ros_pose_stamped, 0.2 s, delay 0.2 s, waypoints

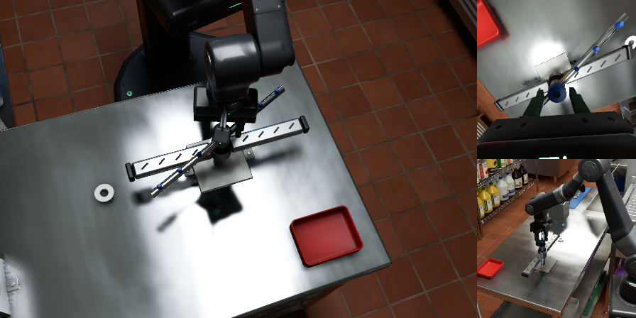R 532 -206 151, 0 0 -100, -52 -85 0, 50. Camera 894 -470 985, -32 28 -90, 52 85 8
pose: {position: {x: 0.5317, y: -0.2059, z: 0.1513}, orientation: {x: 0.962, y: -0.272, z: -0.001, w: 0.001}}
gripper: {position: 0.0498}

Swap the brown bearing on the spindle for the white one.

pose: {position: {x: 0.5313, y: -0.2063, z: 0.1501}, orientation: {x: 0.957, y: -0.289, z: -0.002, w: 0.001}}
